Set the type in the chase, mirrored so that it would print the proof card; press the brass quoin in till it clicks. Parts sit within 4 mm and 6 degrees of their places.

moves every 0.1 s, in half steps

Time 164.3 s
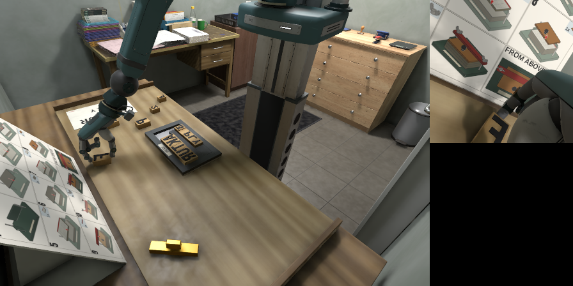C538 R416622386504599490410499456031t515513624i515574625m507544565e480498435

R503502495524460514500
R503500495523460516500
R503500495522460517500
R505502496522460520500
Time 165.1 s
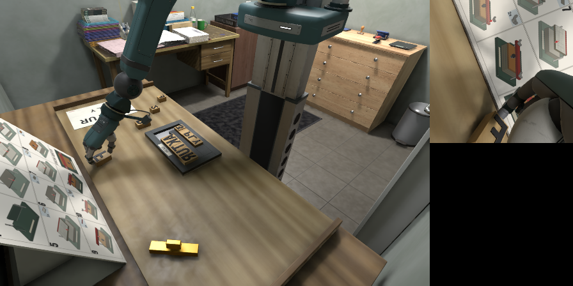C538 R417622386475595516446499416031t515513624i515574625m507544565e482496433

R534450528486498524500
R560458551469508532500
R585474570461514529500
R600488583462516520500
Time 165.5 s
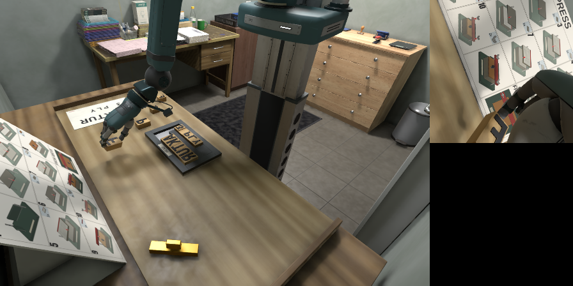C538 R428612394454589500448473419031t515513624i515574625m507544565e483486434

R603496587473516501500
R600502588485518483500
R589508578497516469500
R576512566506516460500
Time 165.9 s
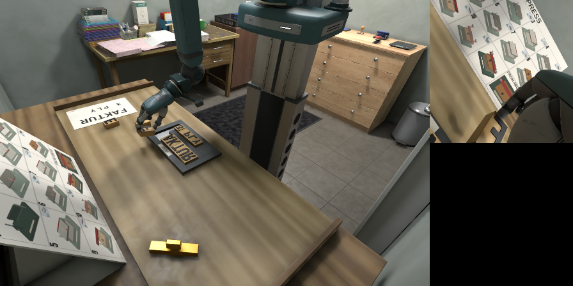C538 R450612412461592494437469429031t515513624i515574625m507544565e483483436

R553510546510512464500
R533506530509508472500
R514504515
R504502505502502494500
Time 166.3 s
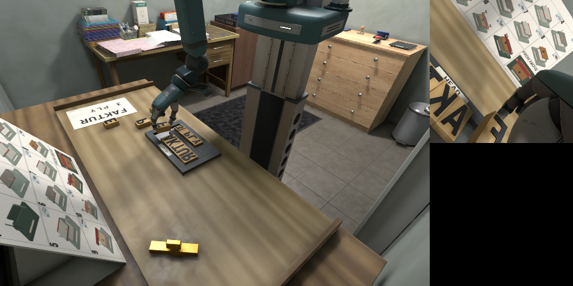C538 R459613419479598501428485432031t515513624i515574625m507544565e483477438

hold
hold
R498510496503496502500
R497520493506492502500
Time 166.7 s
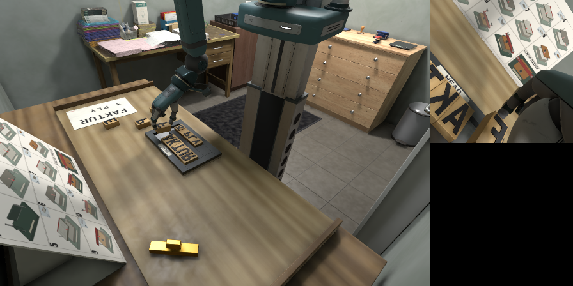C538 R459614419480598502428487432031t515513624i515574625m507544565e483478438

R499522494
R499518497
R503512502
R505504503
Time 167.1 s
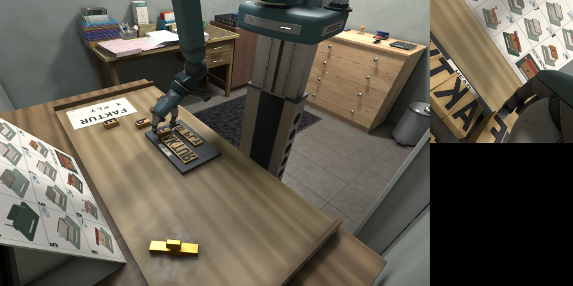C538 R459618418480598503430488430031t515513624i515574625m507544565e483481437

R505500503
R502502501502500497500
R498506499506500492500
R496506499509500487500
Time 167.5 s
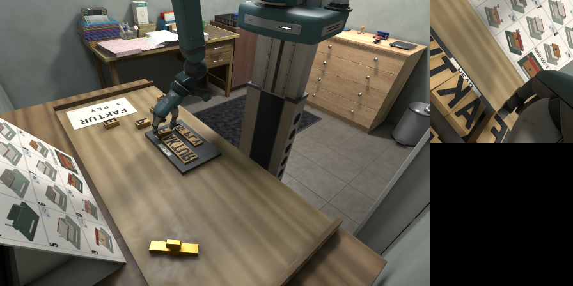C538 R459619419482598505430491430031t515514624i515575626m507544565e483481437

R495506497509500487500t499506500m500501499
R495508497507500490500
R500504493503500492500
R506500492
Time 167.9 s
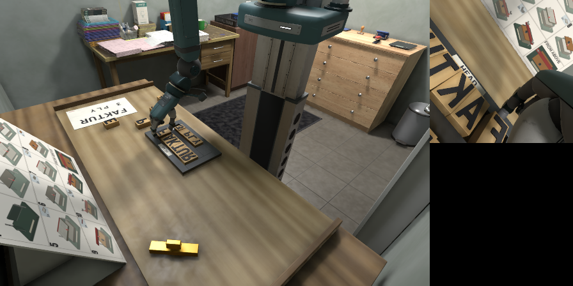C538 R459620418490599510429500429031t514513624i515574626m507545564e483479437

R507500490498500499500
R508502491498500499500
R503504495
R501504498
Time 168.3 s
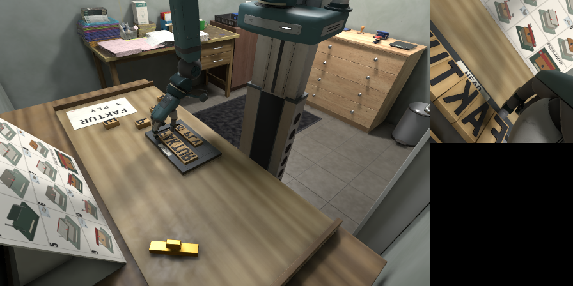C538 R460621416491599509429500429031t514513624i515574626m507545564e484480436

Rt501508500
hold
R500502500
hold
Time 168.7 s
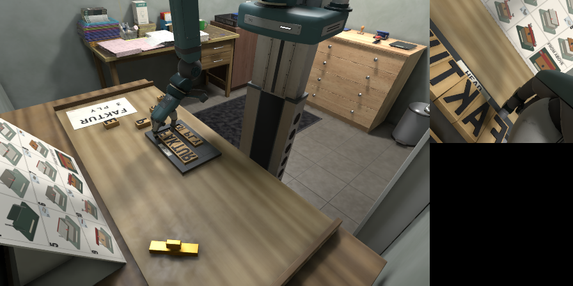C538 R460621416491599509429500429031t514513625i515574626m507545564e484480436

Rt501505499i501495499
R500500500t500502500i500498500
Rt500499500i500501500
R500498500t500497500i500503500
